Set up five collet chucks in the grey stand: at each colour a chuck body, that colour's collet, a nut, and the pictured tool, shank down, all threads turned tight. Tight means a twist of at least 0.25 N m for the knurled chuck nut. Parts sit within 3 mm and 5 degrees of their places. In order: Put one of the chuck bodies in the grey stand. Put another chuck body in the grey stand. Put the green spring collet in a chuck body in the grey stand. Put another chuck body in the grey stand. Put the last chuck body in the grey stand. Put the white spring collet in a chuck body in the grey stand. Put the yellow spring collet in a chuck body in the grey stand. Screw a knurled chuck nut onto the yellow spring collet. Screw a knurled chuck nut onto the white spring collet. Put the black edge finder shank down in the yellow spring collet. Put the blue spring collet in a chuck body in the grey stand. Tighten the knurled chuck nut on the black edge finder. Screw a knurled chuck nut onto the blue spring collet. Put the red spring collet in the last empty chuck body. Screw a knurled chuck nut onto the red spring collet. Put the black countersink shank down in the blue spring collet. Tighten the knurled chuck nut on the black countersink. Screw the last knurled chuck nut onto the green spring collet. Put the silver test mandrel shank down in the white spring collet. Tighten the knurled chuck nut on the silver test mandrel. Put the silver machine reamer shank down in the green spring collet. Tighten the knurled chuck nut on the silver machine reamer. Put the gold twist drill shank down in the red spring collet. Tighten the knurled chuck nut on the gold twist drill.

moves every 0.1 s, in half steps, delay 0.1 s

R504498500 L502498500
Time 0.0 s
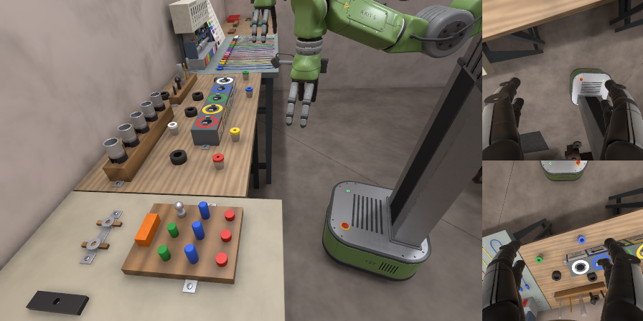C539 R522553507500600500462500408126t518426647i518574647m482574647r482426647e597506501 L539580400500600500538500592126t518574647i518426647m482426647r482574647e614537404

R504492500 L502492500
R502480500e498480500 L504478502e498482500
R502462502e498466500 L504462502e498466500
R504450502e498456500 L502452500e498456500
R504450500e498454500 L504452500e498454500
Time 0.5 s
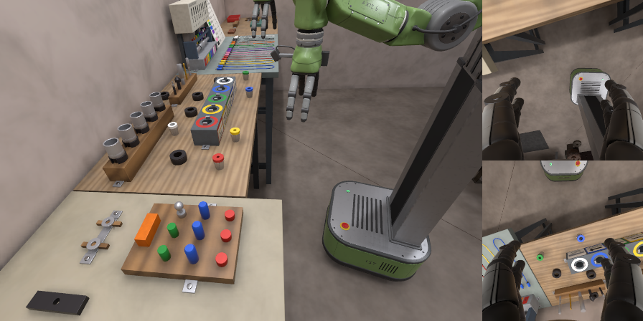C539 R521548507500600500462500408126t518426647i518574647m482574647r482426647e597502501 L539574400500600500538500592126t518574647i518426647m482426647r482574647e614533404

R504458500e498456500 L504458500e498458500
R504474500e498470500 L502474502e498470500
hold
R502498502 L502498502
hold
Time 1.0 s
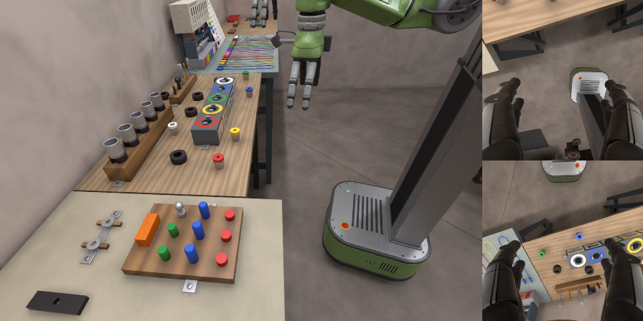C539 R522541507500600500462500408126t518426647i518574647m482574647r482426647e597494501 L539567400500600500538500592126t518574647i518426647m482426647r482574647e614525404

hold
hold
R504498500
hold
hold
hold
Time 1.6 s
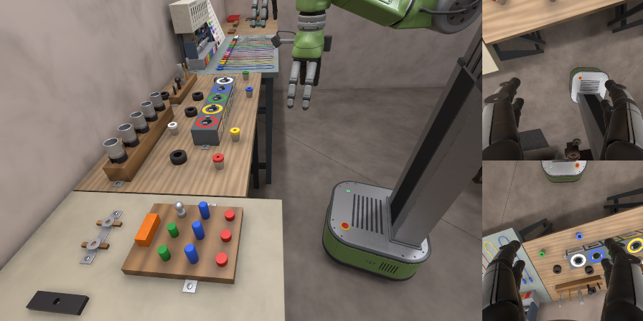C539 R521541507500600500462500408126t518426647i518574647m482574647r482426647e597494501 L539567400500600500538500592126t518574647i518426647m482426647r482574647e614525404

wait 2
B504501502
B510502505
B518503508
B525503511
B531504514
